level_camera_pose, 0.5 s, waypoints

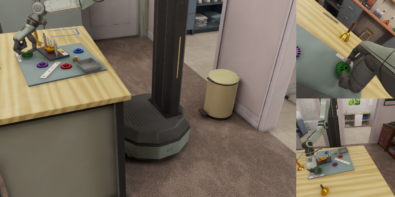R -675 651 1526, 5 100 -6, -84 1 -55, 11, tips 22 34 129, 24 76 131, 8 54 76, -14 51 67. Base. Camera 1418, 1 52 85, 100 -2 0
R331663631505600494416501445011t500500500i500500500m500500500r500500500 B500500500

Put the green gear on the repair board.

R331665631504600494416500446000t500507497i502491496m500499501r500499500
